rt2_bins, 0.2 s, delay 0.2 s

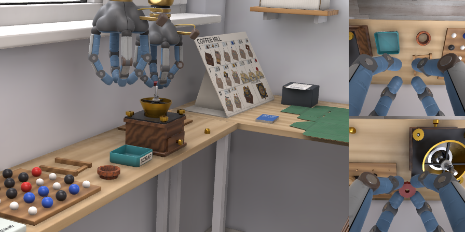R 587 -7 175, 0 0 -100, 79 61 0, 22, tips 0 -21 179, 22 0 179, 0 21 178, -21 0 179. L 575 282 229, 0 0 -100, -62 79 0, 31, tips 0 25 178, 25 0 178, 0 -25 179, -25 0 179. Camera 7 1529 461, 32 -92 -23, -94 -33 4

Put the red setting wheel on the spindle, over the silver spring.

0 120 151 142 129 129 130 245 128 128 128 128 128 128 128 128 128 128 128 128 128 128 128 128 128 128 215 128 128 128 128 128 128 128 128 128 128 128 128
